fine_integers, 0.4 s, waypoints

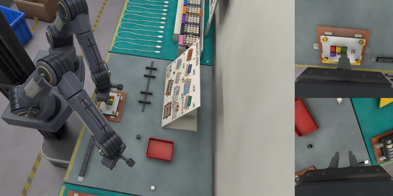R 476 -342 926, 0 1 -100, -34 -94 0, 30. L 337 -11 860, 0 0 -100, 0 -100 0, 0. Base. Camera 636 -608 1912, -7 53 -85, 99 16 2
47587,-34228,92621,-30909,5346,53,3000,33687,-1150,86047,-31415,61,-59,0,0,0,0

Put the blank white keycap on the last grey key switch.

55478,-37146,90886,-31247,2991,-14,3000,34504,3759,90119,-31422,62,-55,2704,6,-5,0
